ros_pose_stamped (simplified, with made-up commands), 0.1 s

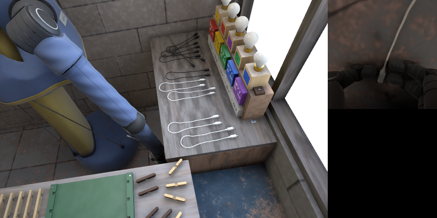R 376 -407 4, 6 -5 -100, 61 79 0, 22, tips 0 -23 158, 15 21 160, -15 22 160. Camera 297 -1047 1683, 14 57 -81, 93 -36 -10
pose: {position: {x: 0.3764, y: -0.4066, z: 0.0038}, orientation: {x: 0.323, y: 0.946, z: -0.012, w: 0.036}}
gripper: {position: 0.0225}
thumb: {thumb_x: 0.0000, thumb_y: -0.0233, thumb_z: 0.1585}
index: {index_x: 0.0152, index_y: 0.0213, index_z: 0.1600}
middle: {middle_x: -0.0152, middle_y: 0.0220, middle_z: 0.1601}

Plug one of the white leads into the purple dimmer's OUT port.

pose: {position: {x: 0.3777, y: -0.4083, z: 0.0062}, orientation: {x: 0.325, y: 0.945, z: -0.013, w: 0.035}}
gripper: {position: 0.0228}
thumb: {thumb_x: 0.0000, thumb_y: -0.0232, thumb_z: 0.1588}
index: {index_x: 0.0152, index_y: 0.0215, index_z: 0.1601}
middle: {middle_x: -0.0152, middle_y: 0.0225, middle_z: 0.1601}
